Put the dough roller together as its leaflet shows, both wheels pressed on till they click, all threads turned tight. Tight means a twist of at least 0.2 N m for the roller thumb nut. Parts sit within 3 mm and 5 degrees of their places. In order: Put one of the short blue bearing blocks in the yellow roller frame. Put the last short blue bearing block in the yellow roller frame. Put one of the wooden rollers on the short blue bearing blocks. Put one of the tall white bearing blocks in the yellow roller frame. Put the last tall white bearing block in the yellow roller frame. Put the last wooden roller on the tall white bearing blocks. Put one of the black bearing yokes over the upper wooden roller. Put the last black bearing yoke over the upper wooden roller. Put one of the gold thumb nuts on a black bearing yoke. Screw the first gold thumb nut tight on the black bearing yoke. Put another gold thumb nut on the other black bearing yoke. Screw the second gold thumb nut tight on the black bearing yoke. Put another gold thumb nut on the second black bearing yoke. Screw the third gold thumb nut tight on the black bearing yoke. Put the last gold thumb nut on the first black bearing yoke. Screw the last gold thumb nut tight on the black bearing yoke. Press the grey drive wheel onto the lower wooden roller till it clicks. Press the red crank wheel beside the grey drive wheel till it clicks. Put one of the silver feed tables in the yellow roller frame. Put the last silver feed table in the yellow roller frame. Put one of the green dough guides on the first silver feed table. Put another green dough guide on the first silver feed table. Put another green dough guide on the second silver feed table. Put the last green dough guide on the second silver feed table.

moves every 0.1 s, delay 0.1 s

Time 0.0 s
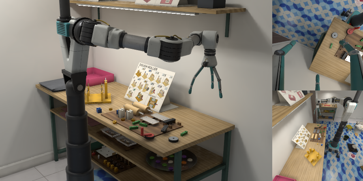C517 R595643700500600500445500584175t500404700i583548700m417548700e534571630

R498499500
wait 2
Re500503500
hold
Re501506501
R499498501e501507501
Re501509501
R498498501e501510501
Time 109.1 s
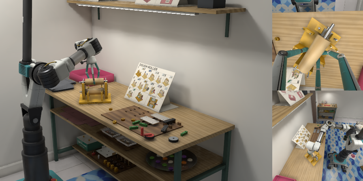C517 R418682890509600501486500599040t500456699i515510702m486510702e428598799

R499512499e499508503
R498509500e500506502
Re500506502
hold
hold
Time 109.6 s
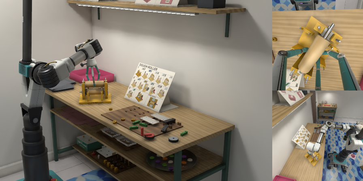C517 R418686891509600501486500599040t500456699i514510702m486510702e429600800

R499499499
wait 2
Rt500486500i504502500m496502500
Ri506503500m494503500
Rt500486500i507504500m493504500
Rt500487499i505503500
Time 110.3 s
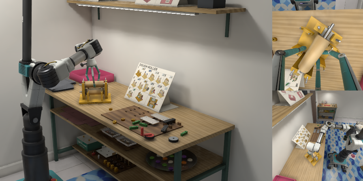C517 R418686890509600501486500599054t500444699i519513702m482512702e429600800

R499501499t500494500i499499500m501499500
Rt500498500i497498499m503498499
Ri497497499
Ri497497499m503497499
Rt500501500i496496498m503496498
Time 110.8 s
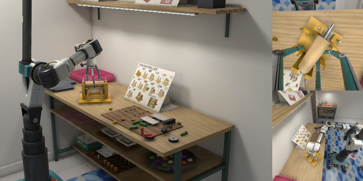C517 R418686890509600501486501599059t500437699i519513701m482513701e429600800

Ri495495498m503495498
Ri496494498m503495499
hold
R499499499i498495499m502496500
Ri500497500m501497501
Ri501498501m500498501
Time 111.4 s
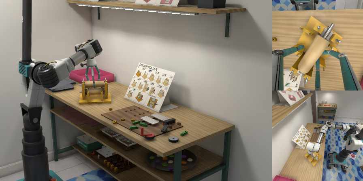C517 R418686891509600501486500599055t500437699i517510700m484510700e429600800

R499499500i502499501m499500500
R499497500
R498490501
R499482500i500502499m499502499
R499474500e495489499
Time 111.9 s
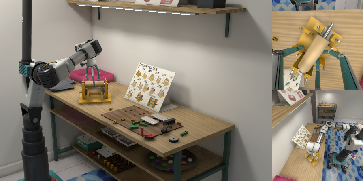C517 R418685891509600501486501599056t500437699i518511701m483511701e428600800

R499471499i499502498e494486499
R498476499i499500499
Ri501499500m500499500
Rm499499500
hold
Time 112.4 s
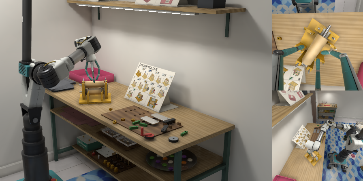C517 R418676891509600501486500599058t500437699i518512700m482512700e427595799

R499499500
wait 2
R499494499t500504500i506503499m494503499
R499487499t500509500
R500481499500499501500t500513501
R503479496t500513500m498501500
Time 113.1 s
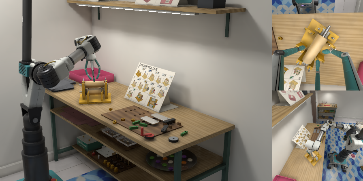C517 R418674891509600501486501599061t500444699i524514699m476514699e426595799

R511482488t500512500
R522486476500498500500t500512499e522489476
R537495461500497500500t500512500e537490462
R549503450500496500500t500512500e546493452
R556510442500495501500t500501500i497498500m503498500e551498444
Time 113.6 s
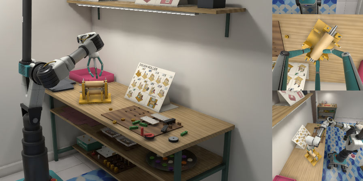C517 R426669883509600501484500599049t500464699i524515699m476514699e432591793

R559512438499494501500t500506498i489493497m511493497e550503439
R560513437499493501500t500504500i501500500m499500500e546506438
R561514437499493502500t500508499i495497498m505497498e542509436
R561514437499493502500t500501501i507504502m493504502e537511438
R561514437499493501500e532511436
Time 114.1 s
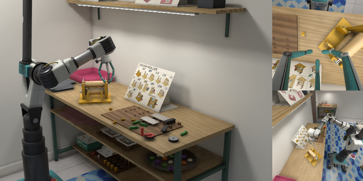C517 R450674859507600502475500597035t500473698i519511698m481511698e451591769

R560515437499492501500t500498501e528514437
R560514438499492501500e523514439
R561514437499492501500e520517441
R560514437499492501500e516517443
R561514437499492501500e513518446
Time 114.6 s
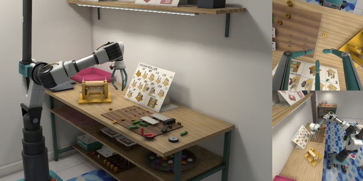C517 R474679835505600502465500594044t500471699i524514699m476514700e463595744

R560514437499491501500e510519449
R561514438499491501500e507519453
R561514438499491501500e505518457
R561513438499492501500
R561513437499492500500
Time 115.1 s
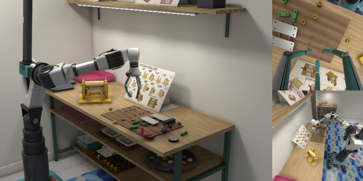C517 R499685810502600502454499589044t500471699i524514699m476514700e467602723

R560514437499493500500
R561514437499493500500e501515477
R561514437499493500500
R561513437499493500500
R561513437499494500500
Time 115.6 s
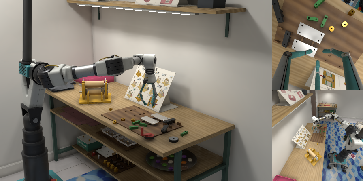C517 R523691785501600501445499584044t500471699i524514699m476514700e467609711

R559513438499495500500e503515502
R554512443499496500500e504513510
R546511451499496500500
R532513466
R519516479
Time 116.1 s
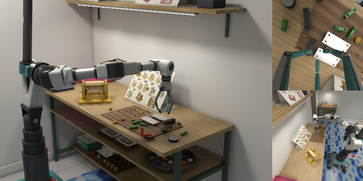C517 R545696763499600501440499580044t500471699i524514699m476514700e468614711

R508513490
R502508495
hold
R498501500
hold
